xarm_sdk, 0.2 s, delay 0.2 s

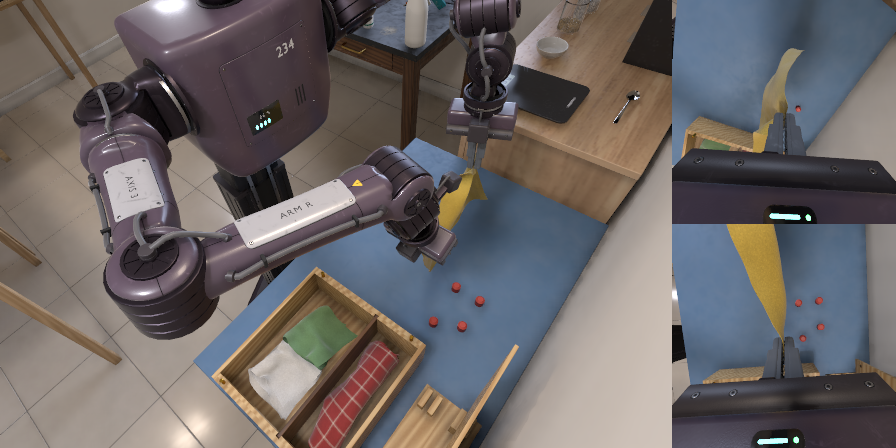R 427 61 249, -3 34 -94, 99 10 0, 2. L 389 244 314, 8 -4 -100, 89 45 6, 2. Base. Camera 651 -292 901, -48 34 -80, 69 72 -10
right.set_servo_cartesian([427.3, 61.3, 249.3, -180.0, -19.9, 95.7])
right.set_gripper_position(14)
left.set_servo_cartesian([388.8, 243.9, 313.7, 176.7, 4.1, 116.5])
left.set_gripper_position(16)
base.move(0.0, 0.0, 0.0)

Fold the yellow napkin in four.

right.set_servo_cartesian([424.2, 52.6, 263.8, -179.8, -8.2, 95.7])
right.set_gripper_position(0)
left.set_servo_cartesian([395.7, 241.9, 292.5, 178.3, 1.7, 104.4])
left.set_gripper_position(28)
